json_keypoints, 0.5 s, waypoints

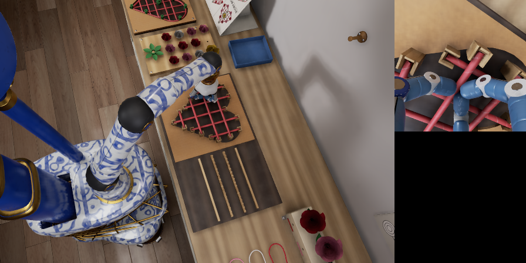R 505 220 31, 0 2 -100, 100 2 0, 4, tips 0 -14 133, 6 5 133, -6 5 133. Base. Camera 258 -270 1092, 15 31 -94, 95 -29 6
{"arm": {"points": [504.4, 218.0, 151.1, 492.8, 219.8, 31.1, 516.8, 220.2, 31.2], "thumb": [0.0, -13.7, 132.6], "index": [6.4, 5.3, 132.6], "middle": [-6.2, 5.0, 132.9]}, "base": [0.0, 0.0, 0.000]}

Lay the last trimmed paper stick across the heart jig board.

{"arm": {"points": [504.4, 218.0, 151.2, 482.0, 219.7, 31.2, 527.6, 220.4, 31.4], "thumb": [0.0, -21.1, 132.3], "index": [17.8, 10.5, 132.1], "middle": [-17.6, 10.2, 132.4]}}
